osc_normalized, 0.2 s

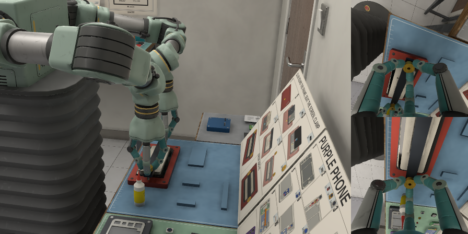R 396 -99 55, 0 0 -100, 94 -33 0, 20, tips 0 -18 146, 17 9 146, -15 8 146. L 397 96 54, 0 0 -100, 66 75 0, 20, tips 0 16 145, 15 -10 146, -17 -9 146. Base. Camera 610 -965 583, -15 91 -40, 99 17 2

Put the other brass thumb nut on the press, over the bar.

[0.000, 0.000, 0.000, 0.001, 0.001, -0.622, 0.93, 0.000, 0.009, -0.002, 0.000, 0.000, 0.000, 0.006, -0.004, 0.000, 0.003, -0.002, 0.000, -0.001, 0.000, -0.623, 0.93, 0.006, 0.006, 0.002, 0.000, 0.008, 0.002, 0.006, -0.006, -0.006, 0.000, 0.000, 0.000]
